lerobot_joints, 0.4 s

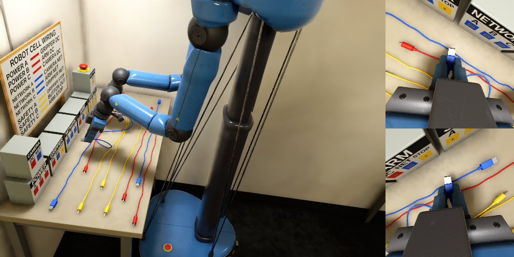R joints -16 -3 101 -14 -78 35, 489 -155 904, 38 -14 -91, -33 -95 0, 15. L joints -27 1 97 -17 -81 47, 489 80 905, 39 13 -91, 33 -95 0, 15. Torso joints 802. Base. Camera 124 1029 1711, -5 -81 -58, -99 -4 15
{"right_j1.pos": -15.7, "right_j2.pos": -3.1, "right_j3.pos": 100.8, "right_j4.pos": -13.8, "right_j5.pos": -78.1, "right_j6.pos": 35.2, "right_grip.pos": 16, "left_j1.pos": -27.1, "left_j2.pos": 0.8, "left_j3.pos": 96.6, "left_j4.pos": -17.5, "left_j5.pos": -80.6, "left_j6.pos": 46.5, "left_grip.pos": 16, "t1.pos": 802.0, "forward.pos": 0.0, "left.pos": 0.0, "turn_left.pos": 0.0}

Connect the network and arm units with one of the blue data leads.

{"right_j1.pos": -17.6, "right_j2.pos": 0.4, "right_j3.pos": 95.4, "right_j4.pos": -8.9, "right_j5.pos": -73.6, "right_j6.pos": 22.3, "right_grip.pos": 0, "left_j1.pos": -27.5, "left_j2.pos": 4.0, "left_j3.pos": 91.2, "left_j4.pos": -12.4, "left_j5.pos": -74.3, "left_j6.pos": 32.1, "left_grip.pos": 0, "t1.pos": 802.0, "forward.pos": 0.0, "left.pos": 0.0, "turn_left.pos": 0.0}
